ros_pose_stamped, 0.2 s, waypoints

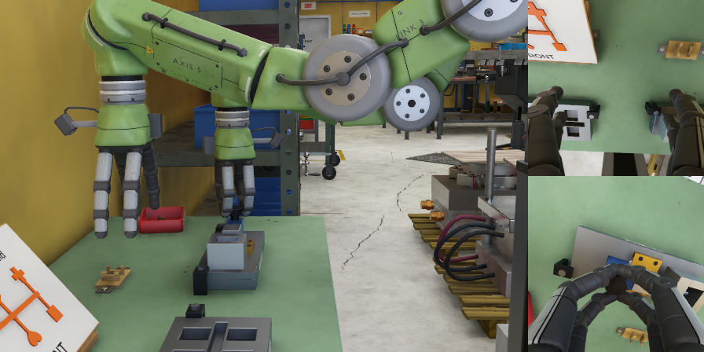R 409 -204 90, 0 0 -100, -29 96 0, 0, tips 20 -3 145, 18 7 145, -18 5 144, -18 -4 145. L 529 69 152, 0 0 -100, 0 -100 0, 126, tips 18 74 147, 18 -74 147, -18 -74 147, -18 74 147. Base. Camera 323 886 353, 3 -98 -18, -100 -3 -2
right_pose: {position: {x: 0.4089, y: -0.2037, z: 0.0902}, orientation: {x: -0.148, y: 0.989, z: 0.002, w: 0.002}}
right_gripper: {position: 0.0000}
right_thumb: {thumb_x: 0.0197, thumb_y: -0.0026, thumb_z: 0.1445}
right_index: {index_x: 0.0184, index_y: 0.0066, index_z: 0.1447}
right_middle: {middle_x: -0.0184, middle_y: 0.0052, middle_z: 0.1444}
right_ring: {ring_x: -0.0184, ring_y: -0.0043, ring_z: 0.1448}
left_pose: {position: {x: 0.5291, y: 0.0686, z: 0.1522}, orientation: {x: -1.000, y: 0.000, z: 0.001, w: 0.000}}
left_gripper: {position: 0.1261}
left_thumb: {thumb_x: 0.0184, thumb_y: 0.0740, thumb_z: 0.1466}
left_index: {index_x: 0.0184, index_y: -0.0741, index_z: 0.1465}
left_middle: {middle_x: -0.0184, middle_y: -0.0741, middle_z: 0.1465}
left_ring: {ring_x: -0.0184, ring_y: 0.0741, ring_z: 0.1465}
base: {forward: 0.0000, left: 0.0000, turn_left: 0.000}

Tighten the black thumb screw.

right_pose: {position: {x: 0.4081, y: -0.2034, z: 0.0904}, orientation: {x: 0.087, y: 0.996, z: 0.004, w: -0.002}}
right_thumb: {thumb_x: 0.0186, thumb_y: 0.0264, thumb_z: 0.1245}
right_index: {index_x: 0.0184, index_y: -0.0343, index_z: 0.1127}
right_middle: {middle_x: -0.0184, middle_y: -0.0352, middle_z: 0.1119}
right_ring: {ring_x: -0.0184, ring_y: 0.0362, ring_z: 0.1111}
left_pose: {position: {x: 0.5291, y: 0.0693, z: 0.1521}, orientation: {x: -1.000, y: 0.000, z: 0.000, w: 0.000}}
base: {forward: 0.0006, left: -0.0001, turn_left: 0.000}
